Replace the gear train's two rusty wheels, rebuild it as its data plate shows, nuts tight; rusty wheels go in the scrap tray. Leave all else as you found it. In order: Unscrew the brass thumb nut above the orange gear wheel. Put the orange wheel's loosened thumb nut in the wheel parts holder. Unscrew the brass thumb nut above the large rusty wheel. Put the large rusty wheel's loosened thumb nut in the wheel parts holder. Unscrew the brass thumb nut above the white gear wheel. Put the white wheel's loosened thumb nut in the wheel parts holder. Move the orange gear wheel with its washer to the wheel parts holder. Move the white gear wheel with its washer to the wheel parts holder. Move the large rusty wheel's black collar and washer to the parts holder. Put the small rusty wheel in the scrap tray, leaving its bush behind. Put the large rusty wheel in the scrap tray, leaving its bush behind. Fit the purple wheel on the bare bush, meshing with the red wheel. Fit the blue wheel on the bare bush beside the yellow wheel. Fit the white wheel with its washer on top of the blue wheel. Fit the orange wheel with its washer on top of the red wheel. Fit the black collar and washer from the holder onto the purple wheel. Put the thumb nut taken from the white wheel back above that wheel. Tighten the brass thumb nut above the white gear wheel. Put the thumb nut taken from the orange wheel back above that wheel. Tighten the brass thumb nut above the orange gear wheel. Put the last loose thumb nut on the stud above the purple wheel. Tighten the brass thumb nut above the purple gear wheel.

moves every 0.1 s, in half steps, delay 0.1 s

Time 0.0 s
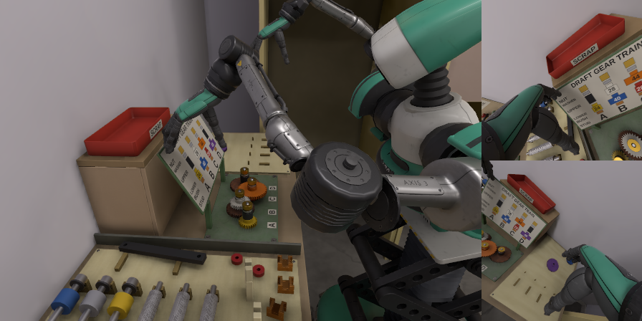C529 R519549510500600500400500501096t515488623i521606624m504606625r487607622l472604602e618540521 L471575406500600500600500499096t515512623i521394624m504394625r487393622l472396602e527560333

hold
R502492500e494506508 L502492500
R504478500500500502500e486508518 L504476500500500502500e502504512
R506458500e480500526 L504456500e506500522
R506444500e478484524 L506444502e510490528
R504438500e476472518 L504436500e514476530
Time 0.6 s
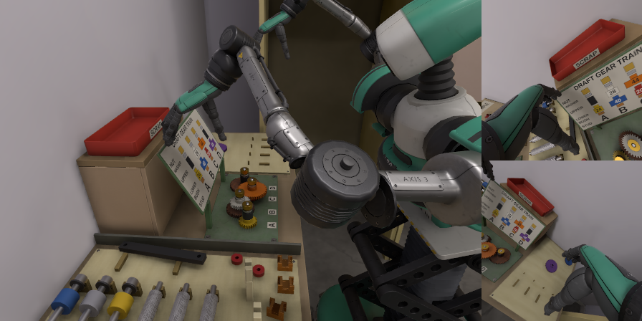C529 R520543510499600500400499501096t515488623i521606624m504606625r487607622l472604602e616541524 L471569406499600500600501499096t515512623i521394624m504394625r487393622l472396602e527560335

R502448500e482468514 L502448498e514474524
R498452500e488464510 L498454500e514472520
R498460498e494462506 L498462500e514472518
R498460500e496462506 L498462500e514474518
R496462500e496462506 L498464500e514476520
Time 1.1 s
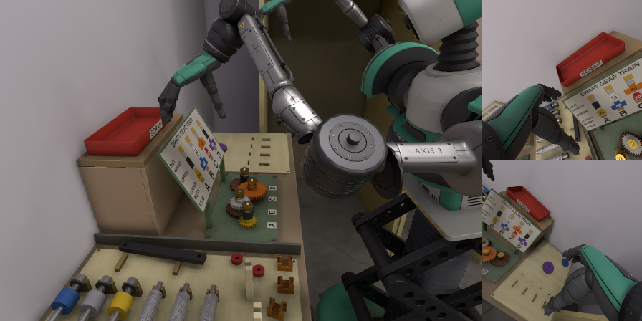C529 R520531510500600500400500501096t515488623i521606624m504606625r487607622l472604602e612532527 L471556406499600500600501499096t515512623i521394624m504394625r487393622l472396602e531553341

R496466500e494466506 L498470500e516482522
R496484500e492482506 L498488500500500498500e512498522
R496496500500500498500e492496504 L498500500e506508516
R496504500500500498500
hold
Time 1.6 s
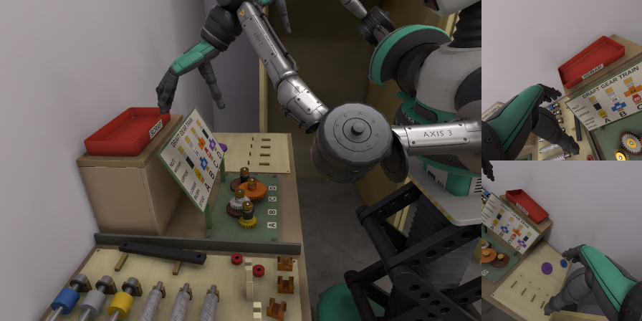C529 R520526510500600500400500501096t515488623i521606624m504606625r487607622l472604602e611526528 L471552406501600500600499499096t515512623i521394624m504394625r487393622l472396602e534550346

hold
hold
B500500502
B502499512
B506498530
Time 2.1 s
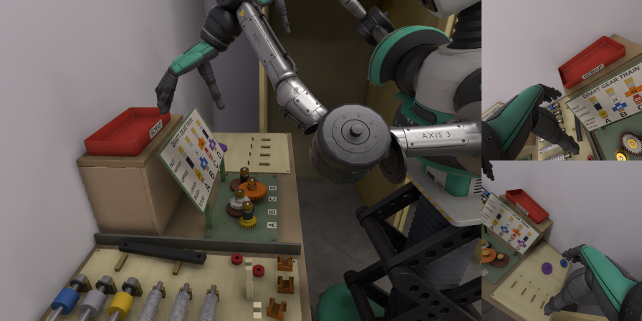C529 R519526510500600500400500500096t515488623i521606624m504606625r487607622l472604602e610526528 L471552406500600500600500500096t515512623i521394624m504394625r487393622l472396602e534551346

R498500498 B509497548
B511496558
L496500498500500500500 B511496557
B510497547
B506499529
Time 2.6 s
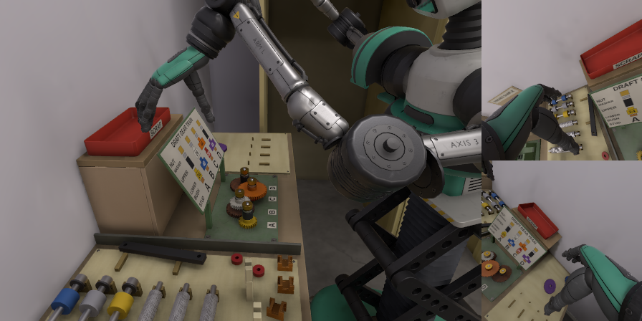C529 R495526491501600500402501482096t515488623i521606624m504606625r487607622l472604602e582526526 L467552380500600500598500518096t515512623i521394624m504394625r487393622l472396602e540551333

hold
hold
hold
hold
L498502498
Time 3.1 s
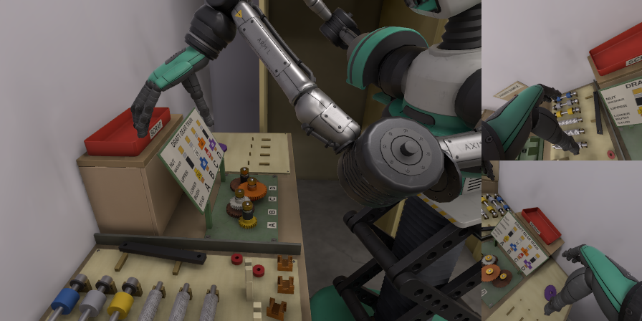C529 R494526489500600500402500480096t515488623i521606624m504606625r487607622l472604602e579526525 L468551378500600500598500519096t515512623i521394624m504394625r487393622l472396602e541551332

hold
hold
hold
hold
hold
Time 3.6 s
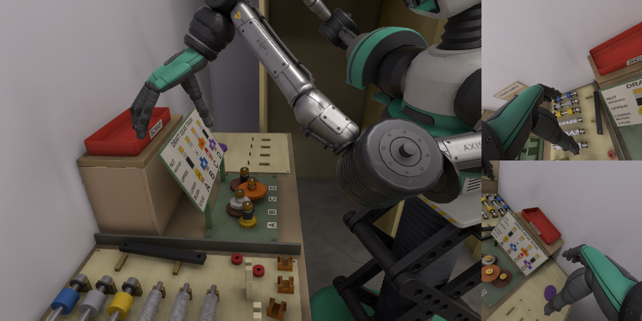C529 R494526489500600500402500480096t515488623i521606624m504606625r487607622l472604602e579526525 L467552377500600500598500519096t515512623i521394624m504394625r487393622l472396602e541551331

hold
Rr500499500
Ri501500500m501500500r500480501l501492504
Ri502500500m502500500r501448487l503463506
Rr502437457l507439486
Ri502500500r502457447l507445457
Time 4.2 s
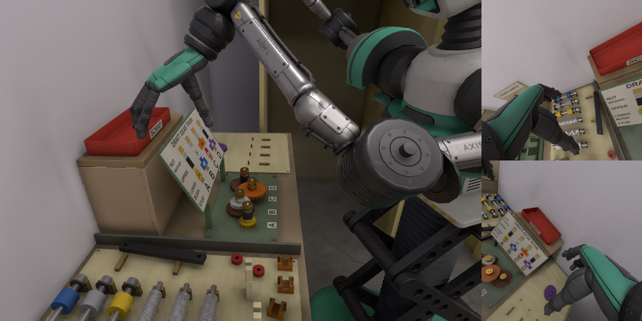C529 R494526489500600500402500480096t515488623i522605624m505606625r488569617l473581609e579526525 L467552377500600500598500519096t515512623i521394624m504394625r487393622l472396602e541551331

Rr502485460l504472453
Rr501498486l501496471
Rr500500498l500501493
Rr500500497l500501497
Rl500500498 Lt517491502i501493497m500497500
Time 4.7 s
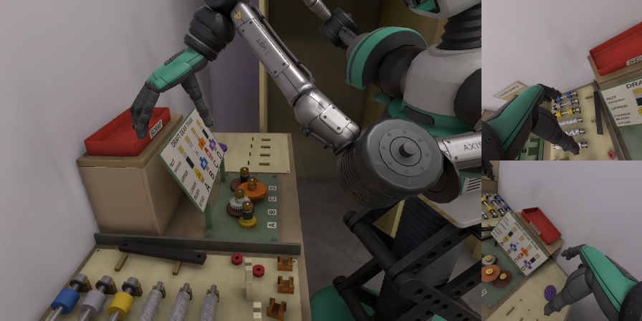C529 R494526489500600500402500480096t515488623i524605624m506606625r490540570l479539562e579526525 L467552377500600500598500519096t515512623i521394624m504394625r487393622l472396602e541551331

Rr500500498 Lt548461497i502480490m500484497r499492498l499498499
Rr500500499 Lt560431479i504471482m500471491r498479491l496494496
Lt539411459i505469476m500462481r496474486l492488490
Lt500419455m500470481r496473481l490486487
Lt481449470m500484488r497483486l492487486
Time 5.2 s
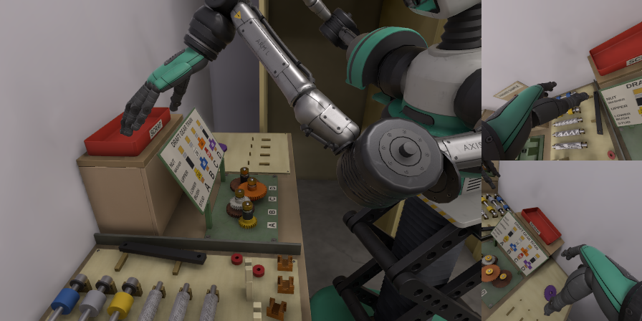C529 R494526489500600500402500480096t515488623i524605624m506606625r490540567l479539560e579526525 L467552377500600500598500519058t580435597i525364605m504359613r485370611l467389598e541551331

Li501495494m501493493r498489489l495491490
Lt488492497
R500502498t500503501i500494501m500497500 L502502498t493496499
R502516490500506500500t500508501i500489501m500492500 L510512494500504502500m500499499r500499499l499497496e506508480
R504536478500512500500t500512501i500486501m500488500 L518528490502508502500t498499500l499497497e511524464
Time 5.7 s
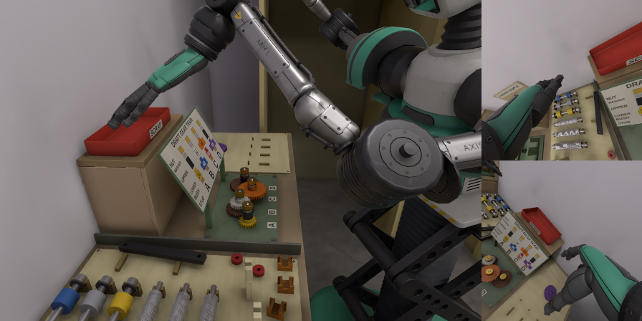C529 R494526489500600500402500481096t515489623i524602625m506605625r490540567l479539560e579526525 L467552377500600500598500519029t556397576i526360601m505347602r482355597l461380589e541551331

R505560460500524500500t500511501i500488500m500488500e494540508 L530546486502514504500t501500500
R507580446500534500500t500512500i500489500m500488500e510518506 L538560479504518506500t500499499
R509592440500544500500t500512500i500489500m500488500 L544566479504522510500l500498497
R511596440500550500500t500511500i500489500m501488500e506482498 L546566481506526510500t501500499l500499498
R509590444500550500500t500511500i500490500m501488500e484484494 L544562487504526510500l500500499
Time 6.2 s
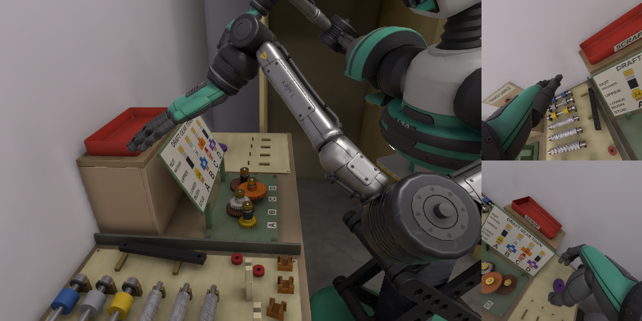C529 R495544478500600500400500507061t515508625i524582626m506586625r490540567l479539560e579531526 L475565373494600503600506505028t556396575i526360601m505347602r482355597l460377585e547562319

R507582452500548500500t500510500i500495500m500493500e478472490 L538554489504524508500t500500499l500501501
R505578456498548500500t500503500i500496500m500495500e476442478 L538552491504524508500t499500500
R505582452498552500500t500502500m500497500 L542552491506526508500
R507588446500556500500m500499500 L548554493506528510500i500497496
R509598442500560500500t501511498i499494499m500494499r500500498l500500499 L554560493506532512500
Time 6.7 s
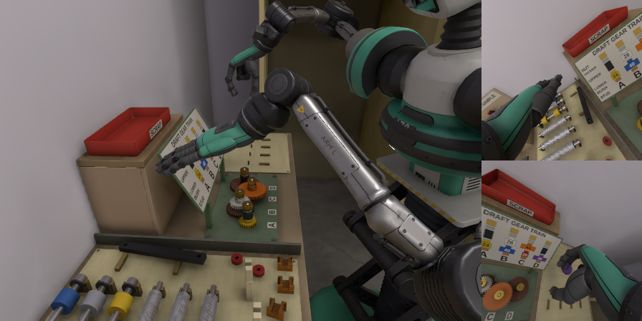C529 R497565465500600500412500548042t515517625i524574626m506575625r490540567l479539560e575519522 L485579371487599509598515483028t555396574i527360601m505347602r482355597l460377585e561576306

R507602442498562500500t500502500i500501500m500499500r500500499l501500500 L558562493506534512500
R507604444498562500500t500508499i500497499m500496499l500500499e388448394 L560562493506534512500
R507604446498560500500t499497500i500503500m500502500r500500501l500500501e379498406 L564562495508534512500
R507606448498558502500i500502500e379544424 L568560493508534514500
R507606452498554502500e389574440 L572560491506534514500
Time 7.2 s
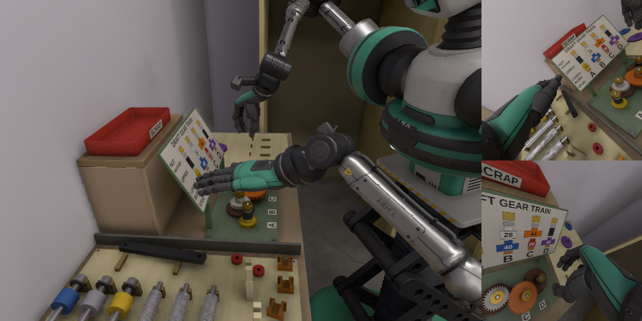C529 R499591450500600500448500585034t515523624i523572625m506572625r490540566l478539560e550501498 L500594370479596519586527458028t555396574i526360601m505347602r482355597l460377585e582584293

R505606460498546500500e407586447 L574560491506534514500
R504598470498538500500e429584461 L576560489506532512500
R504578484500526500500e454566473 L578562485506532510500
R502552494500516500500 L580562483506530510500
R500526500 L580562481506528510500
